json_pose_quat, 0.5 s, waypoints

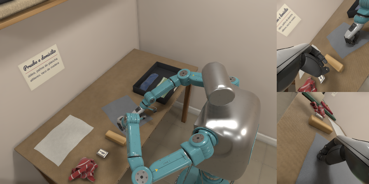R 588 51 814, 6 9 -99, 54 83 11, 0, tips 13 48 122, 23 48 124, 3 51 125. L 521 253 1003, 0 0 -100, -97 26 0, 12, tips 15 -34 124, 21 -60 126, 4 -60 126. Base. Camera -9 818 2006, 43 -60 -68, -84 -54 -6
{"right": {"position": [0.588, 0.051, 0.814], "rotation": [0.016, 0.285, 0.957, 0.050], "gripper": 0.000, "thumb": [0.013, 0.048, 0.122], "index": [0.023, 0.048, 0.124], "middle": [0.003, 0.051, 0.125]}, "left": {"position": [0.521, 0.253, 1.003], "rotation": [0.002, 0.608, -0.794, -0.001], "gripper": 0.012, "thumb": [0.015, -0.034, 0.124], "index": [0.021, -0.060, 0.126], "middle": [0.004, -0.060, 0.126]}, "base": [0.000, 0.000, 0.000]}

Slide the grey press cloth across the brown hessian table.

{"right": {"position": [0.517, 0.015, 0.812], "rotation": [0.008, 0.177, 0.983, 0.051], "thumb": [0.017, 0.061, 0.116], "index": [0.020, 0.037, 0.120], "middle": [0.004, 0.046, 0.122]}, "left": {"gripper": 0.011, "thumb": [0.015, -0.033, 0.124], "index": [0.021, -0.060, 0.125], "middle": [0.004, -0.060, 0.125]}}
